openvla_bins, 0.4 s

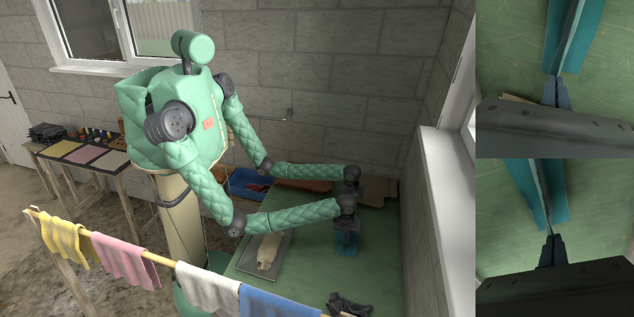R 508 379 1361, 19 86 48, 90 4 -43, 2. L 608 252 1552, 18 86 48, -91 -4 42, 2. Base. Camera 1974, -6 -85 -53

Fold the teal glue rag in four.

148 125 114 128 128 128 9 148 124 115 128 128 128 9 128 128 128
